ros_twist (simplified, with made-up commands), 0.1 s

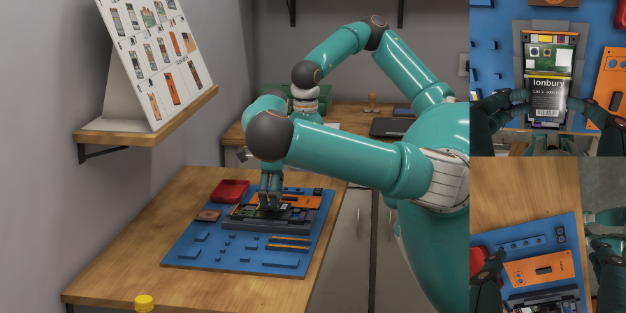R 386 -146 981, 0 0 -100, -99 17 0, 126, tips 0 -75 146, 12 74 147, -12 74 147. L 426 53 951, 0 3 -100, 0 -100 -3, 49, tips 0 34 132, 12 -32 131, -12 -32 131. Base. Camera 89 1681 1602, 24 -92 -30, -97 -25 -2

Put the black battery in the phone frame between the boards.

right_twist: {linear: {x: 0.000, y: 0.000, z: 0.000}, angular: {x: 0.00, y: 0.00, z: 0.00}}
right_gripper: {position: 0.126}
right_thumb: {thumb_x: 0.000, thumb_y: 0.000, thumb_z: 0.000}
right_index: {index_x: 0.000, index_y: 0.000, index_z: 0.000}
right_middle: {middle_x: 0.000, middle_y: 0.000, middle_z: 0.000}
left_twist: {linear: {x: 0.002, y: 0.005, z: -0.007}, angular: {x: 0.00, y: 0.00, z: 0.00}}
left_gripper: {position: 0.034}
left_thumb: {thumb_x: 0.000, thumb_y: 0.000, thumb_z: 0.000}
left_index: {index_x: 0.000, index_y: 0.000, index_z: 0.000}
left_middle: {middle_x: 0.000, middle_y: 0.000, middle_z: 0.000}
cmd_vel: {linear: {x: 0.000, y: 0.000}, angular: {z: 0.00}}
